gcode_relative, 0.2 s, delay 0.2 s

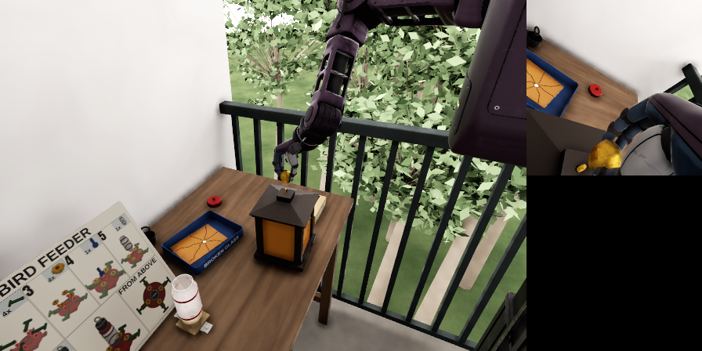R 454 -157 1032, 0 0 -100, 96 -28 0, 22, tips 12 21 104, 20 56 105, 5 56 105, -8 36 47, -18 35 43. Base. Camera 131 436 1450, 47 -71 -53, -84 -54 -4

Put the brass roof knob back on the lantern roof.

G91 G1 X0.0 Y0.0 Z0.0 A0.0 B0.0 C0.0 S7.2
